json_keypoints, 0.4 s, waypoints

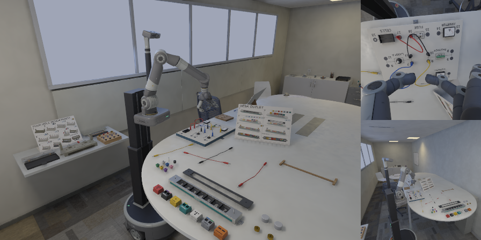R 453 267 212, 3 5 -100, 36 93 6, 20, tips 0 -23 157, 30 122 159, 0 20 159, -30 122 160. Base. Camera 1250 -1362 798, -51 79 -35, 84 54 -2
{"arm": {"points": [449.1, 260.2, 331.4, 445.3, 248.3, 210.4, 459.7, 285.2, 212.8], "thumb": [0.0, -23.1, 157.3], "index": [30.3, 122.0, 159.4], "middle": [0.0, 19.9, 159.3], "ring": [-30.3, 121.7, 159.7]}, "base": [0.0, 0.0, 0.000]}

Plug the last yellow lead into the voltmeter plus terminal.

{"arm": {"points": [434.7, 135.2, 335.5, 423.8, 97.8, 220.2, 422.9, 138.0, 214.5], "thumb": [0.0, -23.1, 158.3], "index": [30.3, 125.0, 156.5], "middle": [0.0, 20.9, 160.3], "ring": [-30.3, 125.1, 157.0]}, "base": [0.1, 0.0, 0.001]}
